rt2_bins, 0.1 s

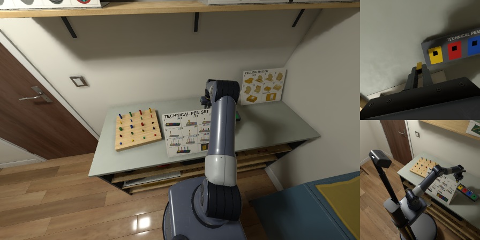R 651 -176 932, 0 0 -100, -8 -100 0, 14. Base. Head -9 49. Camera 19 140 1598, 64 -11 -76, -16 -99 0

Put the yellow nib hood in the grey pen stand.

0 128 114 124 128 128 126 255 128 128 128 128 128
